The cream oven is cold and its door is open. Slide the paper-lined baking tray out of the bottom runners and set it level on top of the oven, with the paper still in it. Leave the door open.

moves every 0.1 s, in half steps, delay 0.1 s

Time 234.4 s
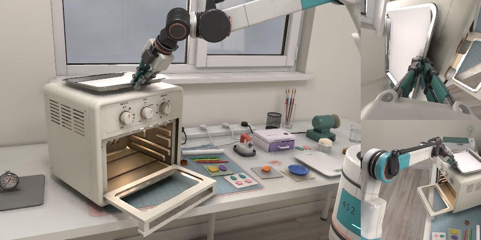C518 R469551519452576543556564448009e616471489

R506488496
R507488494500500500507
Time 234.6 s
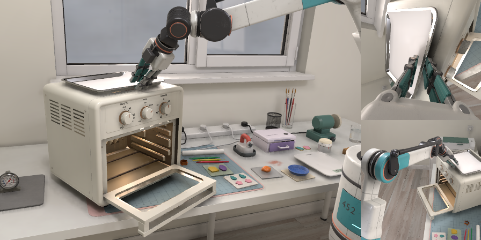C518 R469550519452576543557564449028e616471489

R510484491
R516478487502500501510
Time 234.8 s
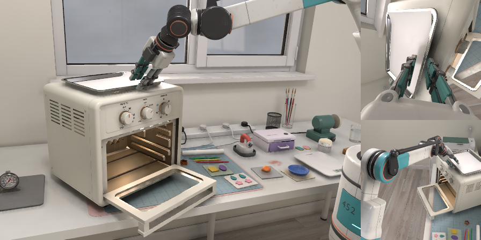C518 R470549518452577543557564448035e617471489

R526466478
R536456470503500503515
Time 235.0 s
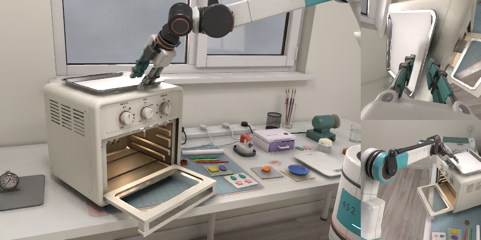C518 R471547517452576544557565449045e619470488

R547448461506500507500
R552444454509500510516
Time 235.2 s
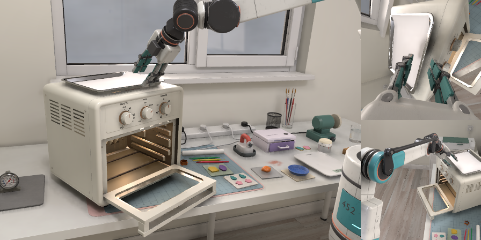C518 R475543514452575544556566449056e623467487

R552448454509500510500
R547454459509500510500
